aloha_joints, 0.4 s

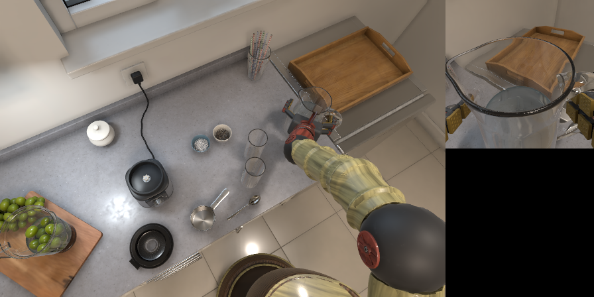R joints 70 2 47 96 53 -33 148, 151 -686 131, -16 -85 -50, -98 18 0, 132. Torso joints 227. Camera 339 -102 964, 7 -39 -92, -96 -27 4
[1.223, 0.038, 0.817, 1.676, 0.926, -0.579, 2.587, 1.00, 0.227]

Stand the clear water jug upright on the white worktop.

[1.207, 0.002, 0.812, 1.716, 0.950, -0.584, 2.574, 1.00, 0.227]
